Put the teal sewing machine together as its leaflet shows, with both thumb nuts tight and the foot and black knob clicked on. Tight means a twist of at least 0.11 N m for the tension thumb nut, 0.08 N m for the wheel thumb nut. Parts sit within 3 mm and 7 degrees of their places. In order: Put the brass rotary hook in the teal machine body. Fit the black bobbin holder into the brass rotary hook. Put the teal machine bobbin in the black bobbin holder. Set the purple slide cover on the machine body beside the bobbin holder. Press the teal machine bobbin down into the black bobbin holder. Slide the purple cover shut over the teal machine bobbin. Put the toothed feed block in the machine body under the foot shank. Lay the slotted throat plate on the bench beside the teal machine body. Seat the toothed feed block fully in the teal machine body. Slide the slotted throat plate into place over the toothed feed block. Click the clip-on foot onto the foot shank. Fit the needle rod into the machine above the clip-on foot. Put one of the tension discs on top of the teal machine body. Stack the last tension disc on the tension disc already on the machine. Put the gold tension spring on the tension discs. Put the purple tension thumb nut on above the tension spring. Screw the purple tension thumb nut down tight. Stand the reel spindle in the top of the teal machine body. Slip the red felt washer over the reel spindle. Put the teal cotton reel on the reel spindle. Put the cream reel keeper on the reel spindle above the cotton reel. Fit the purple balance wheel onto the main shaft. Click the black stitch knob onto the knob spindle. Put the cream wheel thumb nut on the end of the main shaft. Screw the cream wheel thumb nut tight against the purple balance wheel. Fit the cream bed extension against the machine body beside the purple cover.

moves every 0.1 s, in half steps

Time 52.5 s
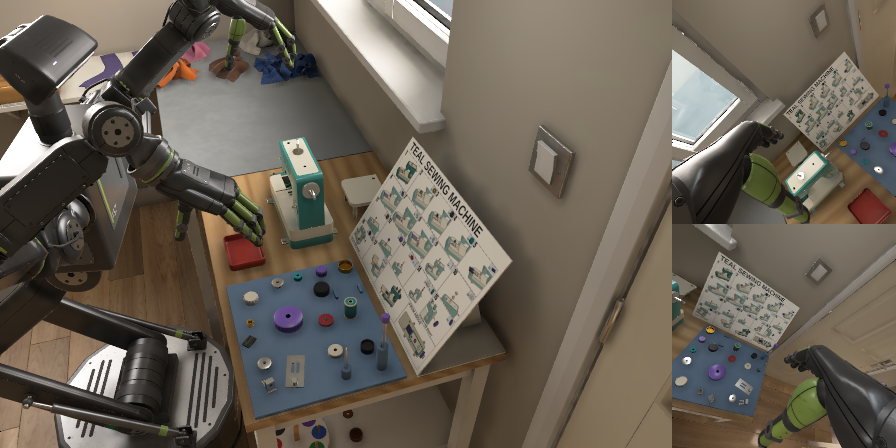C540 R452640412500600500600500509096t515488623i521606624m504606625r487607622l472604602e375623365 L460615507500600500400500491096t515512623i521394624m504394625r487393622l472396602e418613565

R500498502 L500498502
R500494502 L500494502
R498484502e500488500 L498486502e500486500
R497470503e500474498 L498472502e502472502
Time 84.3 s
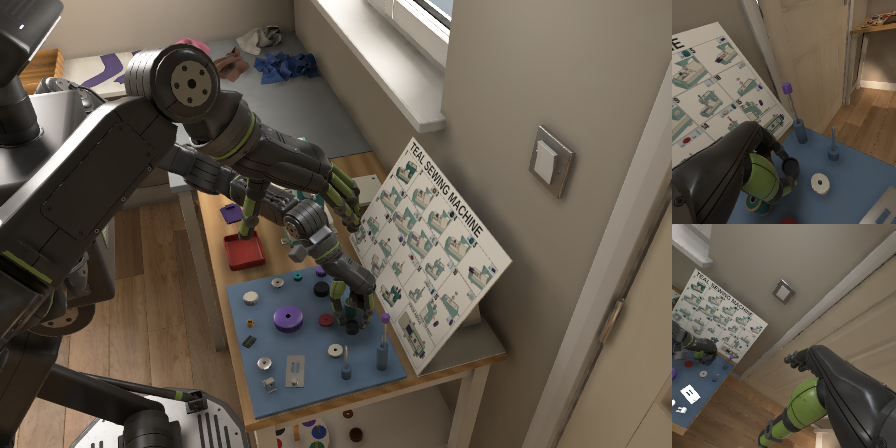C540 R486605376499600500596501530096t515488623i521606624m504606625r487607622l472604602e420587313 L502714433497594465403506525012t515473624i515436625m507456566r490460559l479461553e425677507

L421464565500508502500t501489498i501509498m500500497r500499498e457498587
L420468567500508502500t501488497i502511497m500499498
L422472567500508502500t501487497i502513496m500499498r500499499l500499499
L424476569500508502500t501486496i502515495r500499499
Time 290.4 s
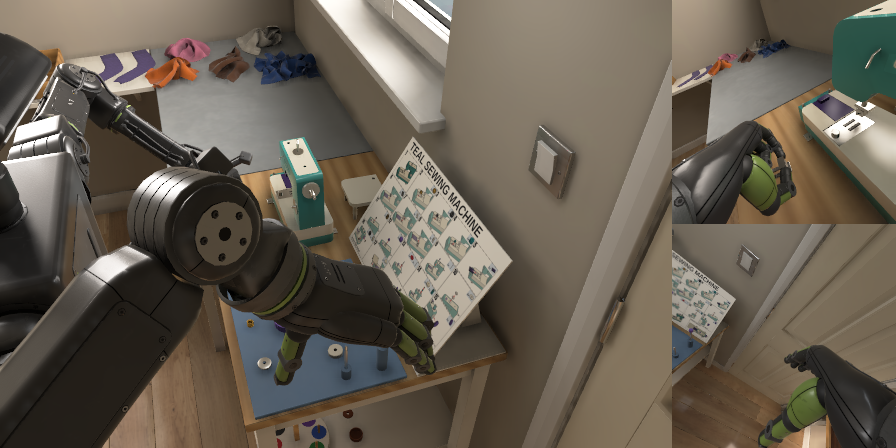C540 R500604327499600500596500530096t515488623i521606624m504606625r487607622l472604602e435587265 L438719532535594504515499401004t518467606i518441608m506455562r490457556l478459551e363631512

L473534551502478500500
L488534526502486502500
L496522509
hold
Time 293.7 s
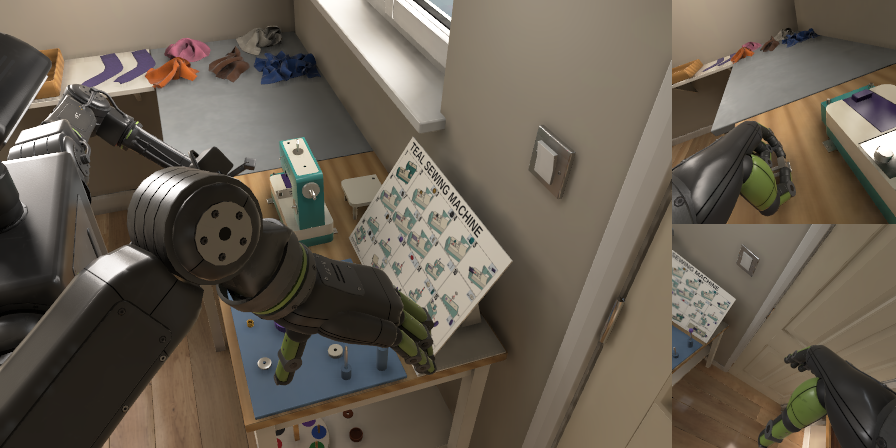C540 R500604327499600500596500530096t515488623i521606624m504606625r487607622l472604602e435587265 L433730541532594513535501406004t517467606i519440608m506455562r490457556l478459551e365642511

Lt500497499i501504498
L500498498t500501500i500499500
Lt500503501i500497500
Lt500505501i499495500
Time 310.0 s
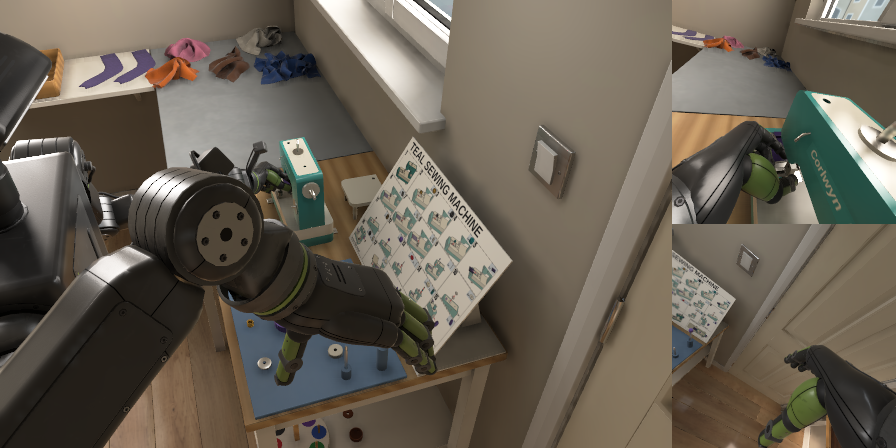C540 R501604327499600500596501530096t515488623i521606624m504606625r487607622l472604602e435587265 L467711540576560524534494406014t515473624i515433626m507457571r490460561l479460555e367690481

L457488482502502500500t500503500i500497500m500500502l500500503
L437476468504506501500m500500502e424478492
L433464451505514503500m500501503r500500502
L449458432509522506500r500500501l500500501
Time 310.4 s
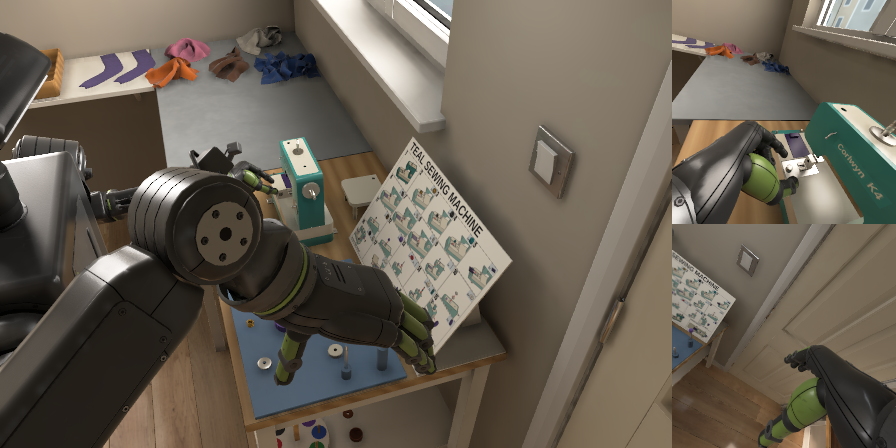C540 R500604327499600500596501530096t515488623i521606624m504606625r487607622l472604602e435587265 L456707533577560521529497404018t515476624i515430626m507456573r490460565l478460558e353686479

L477458417513530507500
L502464415515532507500e460472504
L520472414514532509500l501501501e481476514
L530478417512534509500e496482520
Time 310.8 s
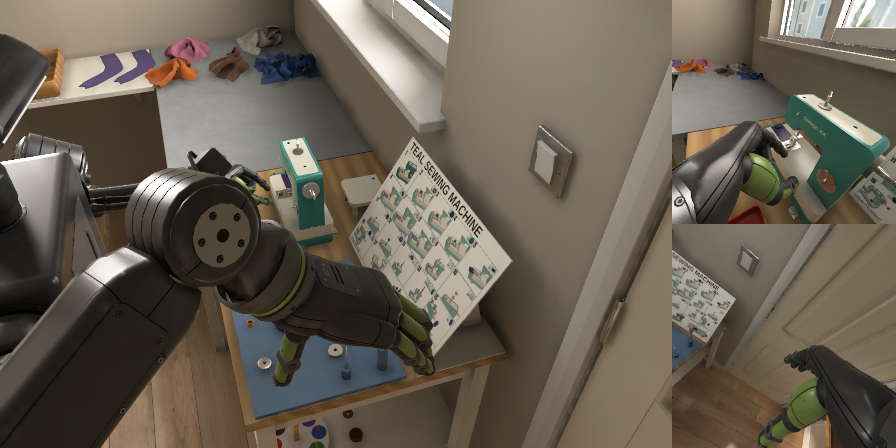C540 R500604327499600500596500530096t515488623i521606624m504606625r487607622l472604602e435587265 L454699514576564511507509401018t515476624i515430626m507457574r490460566l478460559e343680479

L536480420512534509500e508486522
L539484423514534509500e517490526
L543484425515534507500e526490530
L542486429512534509500
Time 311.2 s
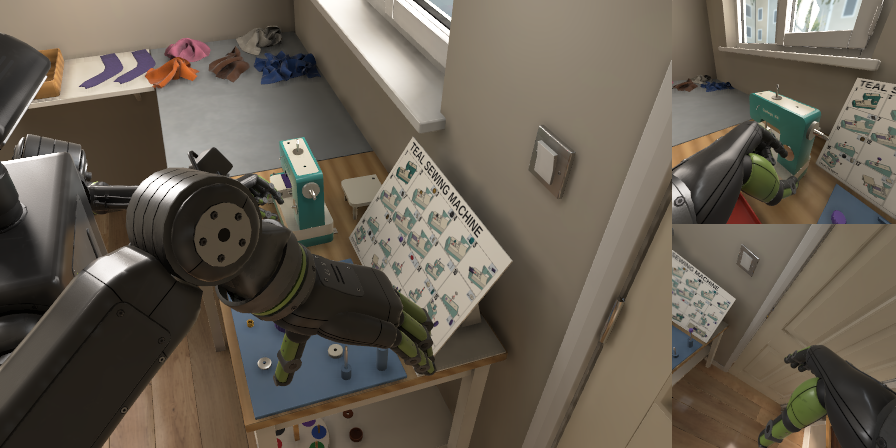C540 R500604327499600500596500530096t515488623i521606624m504606625r487607622l472604602e435587265 L462695497573568499481519404018t515476624i515430626m507457574r490460566l479461560e347678485

L541484431512532509500
L543486432514532509500
L545488432514534509500e552496532
L544488436512534509500
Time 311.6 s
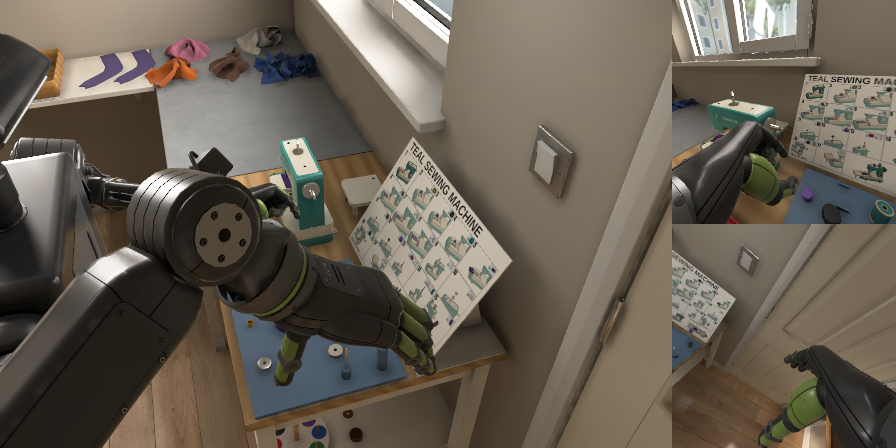C540 R500604327499600500596500530096t515488623i521606624m504606625r487607622l472604602e435587265 L473692479566574488454527416018t515476624i515430626m507457574r490460566l479461560e357677491

L542486437512534509500
L542486439512534509500
L544488440513534507500
L543488442513534507500
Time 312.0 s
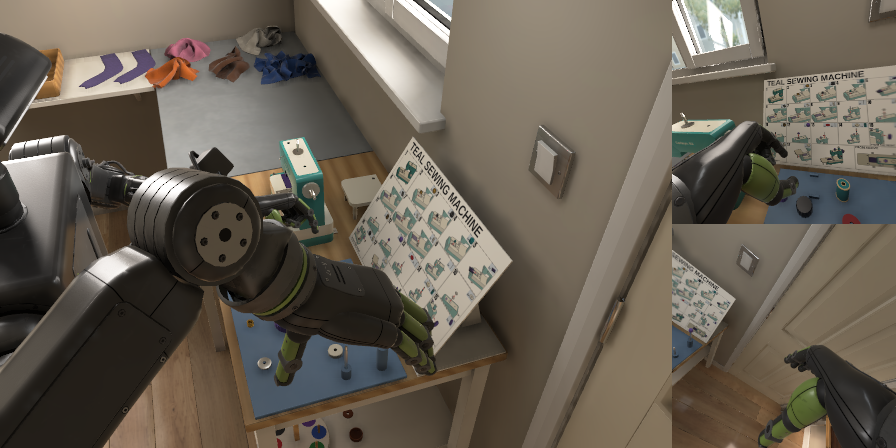C540 R500604327499600500596500530096t515488623i521606624m504606625r487607622l472604602e435587265 L482690465557580480432532433018t515476624i515430626m507457574r490460566l479461560e370678495

L541488443514532509500
L540486445514532509500e569494511
L540486447512534509500
L540486449512534509500
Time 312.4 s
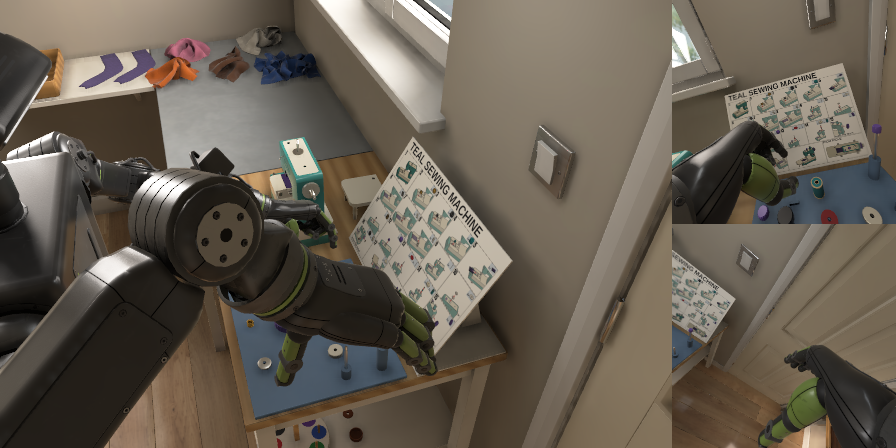C540 R501604327499600500596501530096t515488623i521606624m504606625r487607622l472604602e435587265 L489688455547585477418533453018t515476624i515430626m507457574r490460566l479461560e385678496

L539488451512532509500
L537488451513532507500
L535486452513532507500
L535486452512534509500
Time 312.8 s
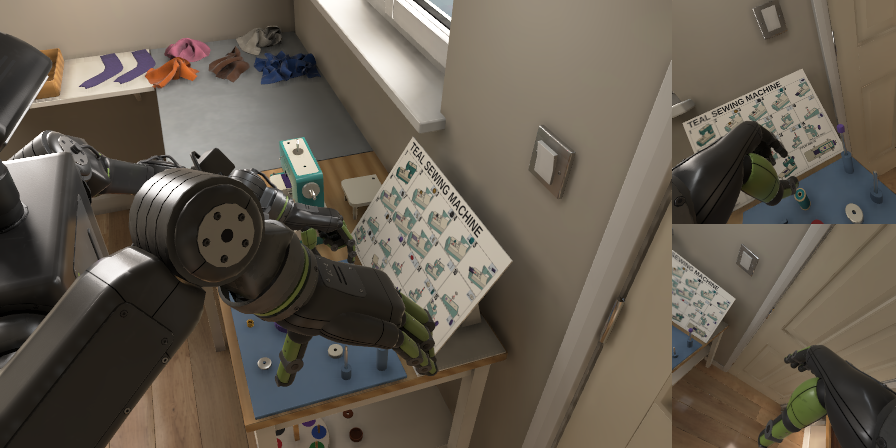C540 R501605327499600500596501530096t515488623i521606624m504606625r487607622l472604602e435587265 L497686444536590476407531478018t515476624i515430626m507457574r490460566l479461560e400676495

L534486454514534509500
L534488458515532507500
L533488460513532507500
L531488460512532509500
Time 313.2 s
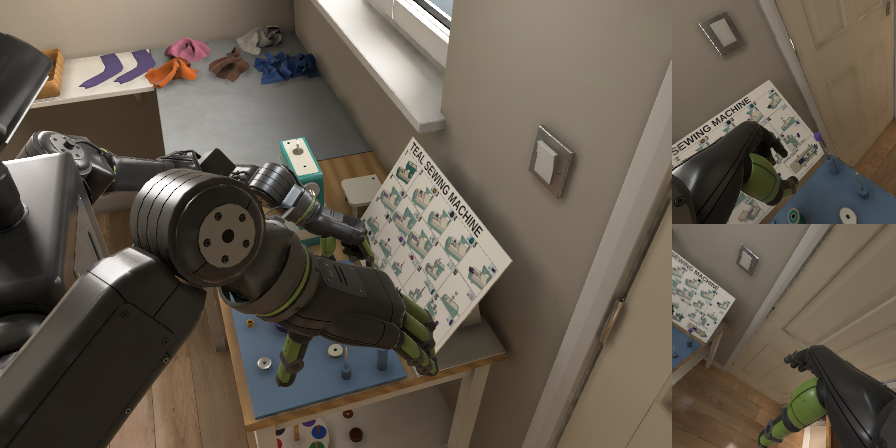C540 R501605327499600500596501530096t515488623i521606624m504606625r487607622l472604602e435587265 L506684433522595479403524508018t515476624i515430626m507457574r490460566l479461560e415671493

L529486459512532509500
L527486461512532509500
L526488463515534507500
L526490467515534507500
